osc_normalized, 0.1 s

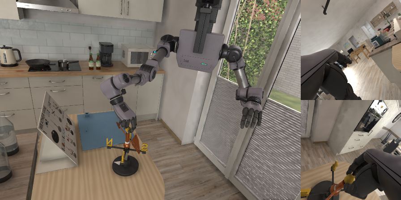R 672 -213 249, -4 2 -100, 29 96 1, 18, tips 15 30 124, 22 64 125, 5 64 125, -12 43 55, -28 41 51. L 500 313 332, 54 -9 -84, -82 16 -54, 96, tips 15 12 123, 26 -105 124, 5 -106 125, -16 -106 122, -40 -102 103. Base. Camera 1372 87 765, -87 -25 -42, -33 94 11

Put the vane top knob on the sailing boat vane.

[0.000, 0.000, 0.000, 0.000, 0.000, 0.000, 0.92, 0.000, 0.000, 0.000, 0.000, 0.000, 0.000, 0.000, 0.000, 0.000, 0.000, 0.000, 0.000, 0.000, 0.000, 0.000, 0.000, 0.000, 0.000, 0.000, 0.000, 0.000, -1.00, 0.000, 0.000, 0.000, 0.000, 0.000, 0.000, 0.000, 0.000, 0.000, 0.000, 0.000, 0.000, 0.000, 0.000, 0.000, 0.000, 0.000, 0.000]
